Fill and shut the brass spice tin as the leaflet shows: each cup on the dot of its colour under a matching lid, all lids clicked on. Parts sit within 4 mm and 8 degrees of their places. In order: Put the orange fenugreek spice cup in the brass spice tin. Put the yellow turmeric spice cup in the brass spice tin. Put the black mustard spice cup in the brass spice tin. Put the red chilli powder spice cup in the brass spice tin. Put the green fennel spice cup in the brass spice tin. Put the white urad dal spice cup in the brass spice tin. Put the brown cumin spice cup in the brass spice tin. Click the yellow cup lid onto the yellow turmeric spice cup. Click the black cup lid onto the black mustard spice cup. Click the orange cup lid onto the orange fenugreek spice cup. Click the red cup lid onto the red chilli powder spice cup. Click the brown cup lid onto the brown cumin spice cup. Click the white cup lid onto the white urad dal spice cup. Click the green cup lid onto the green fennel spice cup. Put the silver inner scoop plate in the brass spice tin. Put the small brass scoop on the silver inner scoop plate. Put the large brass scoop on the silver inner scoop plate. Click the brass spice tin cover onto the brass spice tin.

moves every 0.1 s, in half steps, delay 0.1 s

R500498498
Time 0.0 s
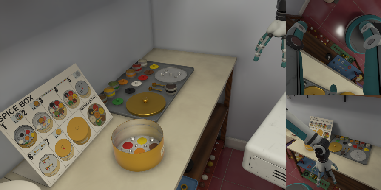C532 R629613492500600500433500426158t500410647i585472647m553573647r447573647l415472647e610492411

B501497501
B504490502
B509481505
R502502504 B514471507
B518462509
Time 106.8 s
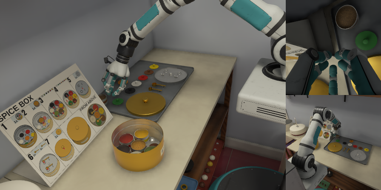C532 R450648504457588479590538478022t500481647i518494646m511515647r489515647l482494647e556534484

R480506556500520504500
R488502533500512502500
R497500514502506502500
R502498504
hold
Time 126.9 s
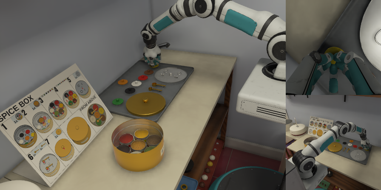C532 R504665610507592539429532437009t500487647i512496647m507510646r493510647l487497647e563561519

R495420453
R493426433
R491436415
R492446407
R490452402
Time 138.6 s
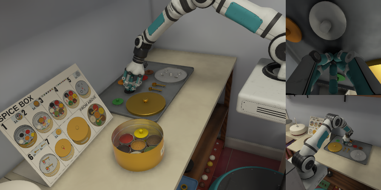C532 R469668543463592487506488401013t500487647i512496646m508512647r490513647l485495648e558547504

Rt500501499i499500500m499498499l503501499
Rt500504497i496501497m497495496r504495497l508503496
Rt500507495i491502494m494491493r507491494l512504494
R502498498t500509495i490503493m494490493r507490494l513505493
R502486498t500508496
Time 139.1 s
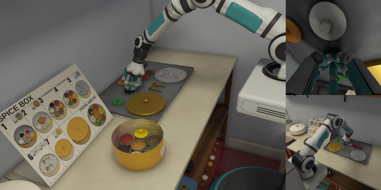C532 R469668543463592487506488401010t500489646i510497646m507510647r491513646l486495647e558548504

R502470496t500507497i492502495m495491495r505493496l509504495
R501442488t500505497i494502496m496493495r503494497l507503496
R503424474
R503422452i493502496
R503432430m495493496
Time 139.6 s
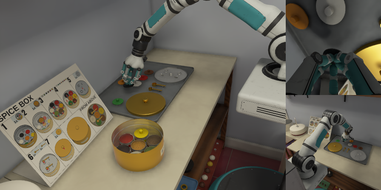C532 R469655539463592487506488401010t500489646i510497646m507510646r491513646l486495647e561540500

R503444412
R504452402t500506496i492502495m495492495r504493496l509504495
R503456400t500506497i493502496m496492496r503494497l507504496
R503458400
R503462398
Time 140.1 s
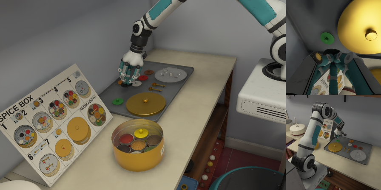C532 R470641513463592487506488401010t500489646i510497646m507510647r491513646l486495647e567525486

R505466396
R505472396
R503478394
R503484394
R503490392
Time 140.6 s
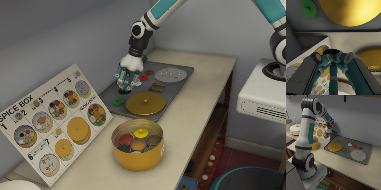C532 R470634484463592487506488401010t500489646i510497646m507510647r491513646l486495647e572516472

R503498392
R503504392
R503510394
R505514394
R505518394
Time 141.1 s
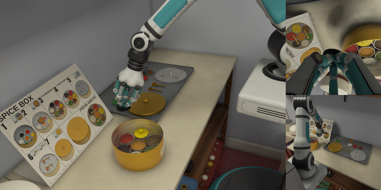C532 R470635454463592487506488401010t500489646i510497646m507510647r491513646l486495647e574514460

R503520396
R502518402
R503516412
R505510436m495492495
R504504462
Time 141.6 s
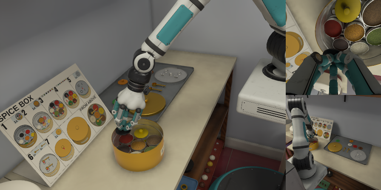C532 R471641427463592487506488401010t500489646i510497646m507510647r491513646l486495647e571516450

R504500484
R503500494
hold
hold
R504508502
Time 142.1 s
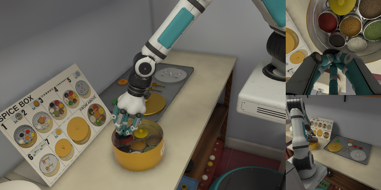C532 R471641424463592486506488401010t500489646i510497646m507510647r491513646l486495647e570517447

R502520502
R500538502
R496550500
R492552497
R488544497
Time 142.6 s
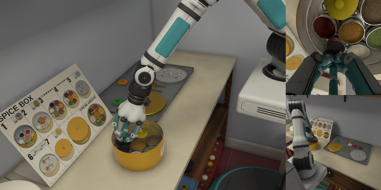C532 R470651424463592486506488401010t500489646i510497646m507510647r491513646l486495647e565521447

R492532497
R498522500
R500516500
R502516500l507503497
R502516500
